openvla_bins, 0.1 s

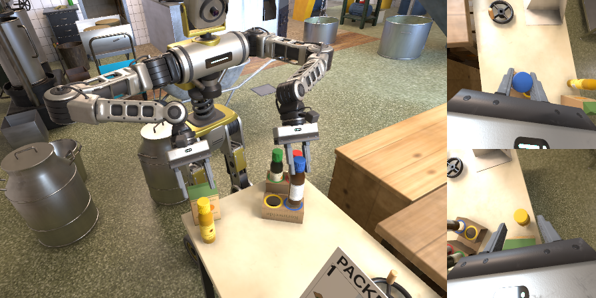R -67 106 732, 28 96 5, -92 28 -28, 65. L 206 54 746, 13 99 3, -99 13 -6, 32. Base. Camera 696, -7 -80 -59

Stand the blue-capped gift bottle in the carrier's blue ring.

128 128 128 128 128 128 150 128 132 131 128 128 128 50 128 128 128
